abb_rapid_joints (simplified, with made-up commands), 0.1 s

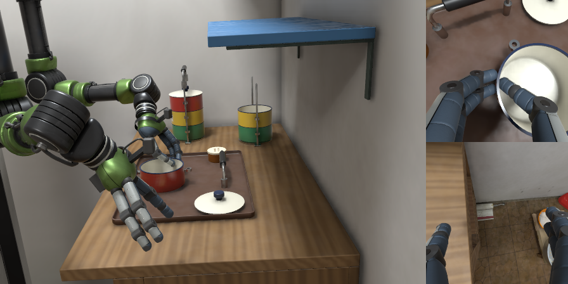R joints 61 -2 109 44 -107 39, 390 -537 120, 53 -30 -79, -22 -95 21, 126, tips 0 -75 146, 12 74 147, -12 74 147. L joints -25 -7 101 49 -76 58, 446 -60 54, 45 -37 -81, -63 -78 0, 1, tips 0 10 145, 12 -8 147, -12 -7 147. Torso joints 683. Base. Camera 393 -1177 467, 14 94 -31, 98 -17 -5
T_ROB_R: MoveAbsJ [61.2,-2.3,109.3,44.2,-106.6,38.6], v10, fine, tool0;
T_ROB_R: g_MoveTo 126.1;
T_ROB_R: Set_thumb [0.0,-74.9,145.6];
T_ROB_R: Set_index [11.5,73.7,146.7];
T_ROB_R: Set_middle [-11.5,73.7,146.7];
T_ROB_L: MoveAbsJ [-24.9,-6.6,100.7,49.0,-76.4,58.1], v10, fine, tool0;
T_ROB_L: g_MoveTo 0.9;
T_ROB_L: Set_thumb [0.0,10.2,145.3];
T_ROB_L: Set_index [11.5,-8.1,146.6];
T_ROB_L: Set_middle [-11.5,-7.5,147.0];
Set_torso [682.7];
Set_base [0.0,0.0,0.0];

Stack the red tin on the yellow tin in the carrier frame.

T_ROB_R: Set_index [11.5,73.6,146.8];
T_ROB_R: Set_middle [-11.5,73.6,146.8];
T_ROB_L: MoveAbsJ [-25.0,-6.6,101.4,48.8,-76.9,58.7], v30, fine, tool0;
T_ROB_L: g_MoveTo 0.0;
T_ROB_L: Set_thumb [0.0,4.8,143.9];
T_ROB_L: Set_index [11.5,-3.2,145.6];
T_ROB_L: Set_middle [-11.5,-4.4,145.5];
